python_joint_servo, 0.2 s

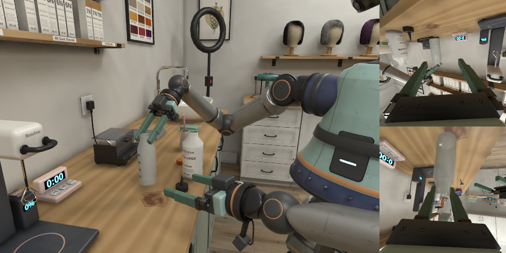R joints 7 54 25 112 80 -78 -18, 479 -387 192, 71 38 -59, -47 88 0, 34. L joints 73 15 -96 88 -142 -2 -145, 466 -195 131, 23 -96 -17, 97 23 0, 80. Torso joints 369. Camera 730 232 411, -53 -81 -27, -84 55 1
right.servo_j([0.118, 0.947, 0.437, 1.947, 1.396, -1.361, -0.314])
right.gripper.move(0.034)
left.servo_j([1.274, 0.262, -1.684, 1.536, -2.470, -0.033, -2.529])
left.gripper.move(0.080)
torso.move(0.369)

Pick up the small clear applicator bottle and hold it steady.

right.servo_j([0.179, 0.937, 0.317, 2.020, 1.384, -1.333, -0.254])
right.gripper.move(0.028)
left.servo_j([1.276, 0.262, -1.685, 1.535, -2.470, -0.035, -2.528])
